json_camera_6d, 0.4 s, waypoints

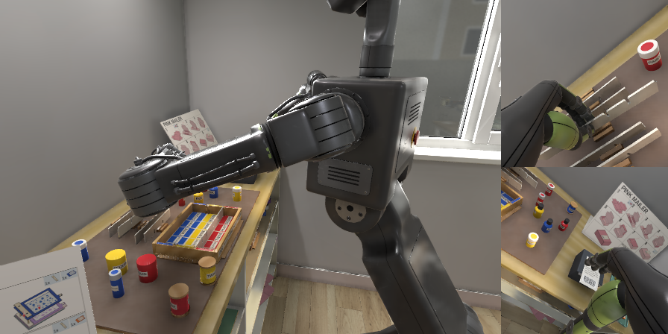R 141 -134 1146, 1 94 33, -97 -7 22, 96, tips 15 -12 123, 21 106 124, 4 106 125, -13 107 122, -28 104 102. L -338 133 922, -9 93 35, 96 18 -22, 0, tips 15 -40 124, 23 -53 125, 6 -53 124, -10 -40 60, -21 -40 55. Base. Camera 1301, 0 -94 -33
{"right": {"position": [0.141, -0.134, 1.146], "rotation": [-0.226, 0.321, -0.920, -0.974, -0.067, 0.216], "gripper": 0.096, "thumb": [0.015, -0.012, 0.123], "index": [0.021, 0.106, 0.124], "middle": [0.004, 0.106, 0.125], "ring": [-0.013, 0.107, 0.122], "little": [-0.028, 0.104, 0.102]}, "left": {"position": [-0.338, 0.133, 0.922], "rotation": [0.269, -0.316, 0.910, 0.959, 0.176, -0.222], "gripper": 0.000, "thumb": [0.015, -0.040, 0.124], "index": [0.023, -0.053, 0.125], "middle": [0.006, -0.053, 0.124], "ring": [-0.010, -0.040, 0.060], "little": [-0.021, -0.040, 0.055]}, "base": [0.000, 0.000, 0.000]}

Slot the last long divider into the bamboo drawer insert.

{"right": {"position": [0.140, -0.134, 1.146], "rotation": [-0.227, 0.321, -0.920, -0.974, -0.066, 0.217], "gripper": 0.096, "thumb": [0.015, -0.012, 0.123], "index": [0.021, 0.106, 0.124], "middle": [0.004, 0.106, 0.125], "ring": [-0.013, 0.107, 0.122], "little": [-0.028, 0.104, 0.102]}, "left": {"position": [-0.315, 0.108, 0.908], "rotation": [0.661, -0.243, 0.710, 0.747, 0.304, -0.591], "gripper": 0.000, "thumb": [0.017, -0.058, 0.117], "index": [0.021, -0.044, 0.121], "middle": [0.005, -0.046, 0.121], "ring": [-0.010, -0.041, 0.058], "little": [-0.021, -0.040, 0.052]}, "base": [0.000, 0.000, 0.000]}
